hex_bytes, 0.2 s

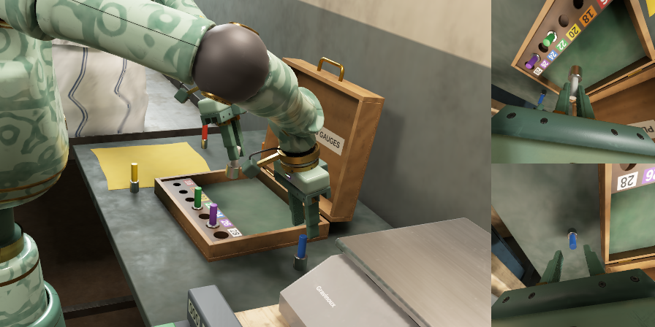R 139 516 974, 18 98 8, -44 1 90, 40. L 12 464 1164, 30 94 -16, 51 -1 86, 13. Base. Camera 1426, 3 39 92, 100 -7 0

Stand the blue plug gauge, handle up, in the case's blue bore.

800800800800800800A2E6FA5C885B88B83493CFFF800800800
